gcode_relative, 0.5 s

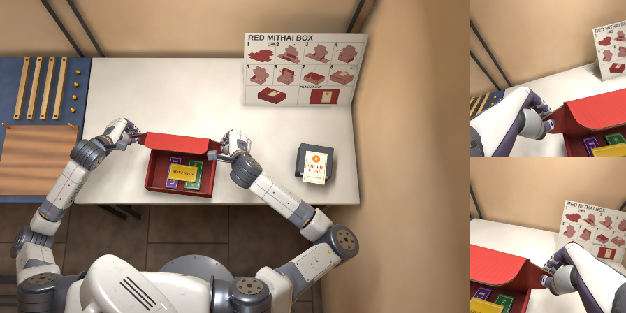R 544 -147 982, 15 42 -90, 97 -22 6, 0, tips 16 39 124, 22 53 125, 4 53 125, -12 52 121, -27 51 110. L 569 140 981, 8 -43 -90, -100 -6 -6, 0, tips 15 -38 124, 20 -51 125, 4 -51 124, -13 -50 122, -28 -49 110. Base. Camera 134 -192 2188, 29 1 -96, 2 -100 0

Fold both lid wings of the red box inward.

T1 G91 G1 X-16.2 Y7.9 Z-0.8 A2.1 B3.0 C-19.0 S0.0
T1 M100 (thumb) 0.4 4.1 -2.1
T1 M100 (index) -0.3 -1.4 -0.9
T1 M100 (middle) 0.4 -1.1 -0.2
T2 G91 G1 X-19.3 Y-4.7 Z0.1 A-1.2 B3.5 C19.2 S0.0
T2 M100 (thumb) -0.7 1.0 1.2
